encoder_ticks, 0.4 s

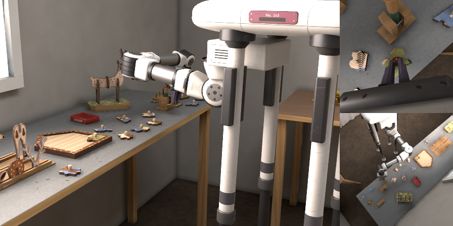R joints -10 99 91 105 102 81 -75, 675 -368 916, 33 -15 -93, -39 -92 1, 10. Torso joints 602. Base. Camera -463 1308 1385, 55 -79 -25, -82 -57 1
1936,3172,3080,3243,3210,2965,1200,10,602,0,0,2048

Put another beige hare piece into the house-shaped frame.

1740,3195,3023,3389,3165,2969,1248,0,602,0,0,2048
